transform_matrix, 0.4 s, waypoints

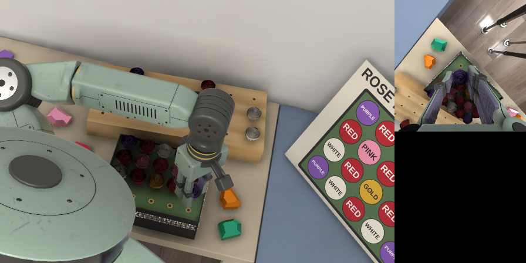R 523 -44 144, 0 0 -100, -92 39 0, 31. Base. Camera -137 -300 1261, 56 23 -79, 54 -83 13
matrix: -0.387 -0.922 -0.002 0.523 -0.922 0.387 0.002 -0.044 -0.001 0.003 -1.000 0.144; gripper: 0.031
base: 0.000 0.000 0.000

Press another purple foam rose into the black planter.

matrix: -0.393 -0.919 0.000 0.520 -0.919 0.393 0.002 -0.046 -0.002 0.001 -1.000 0.133; gripper: 0.023
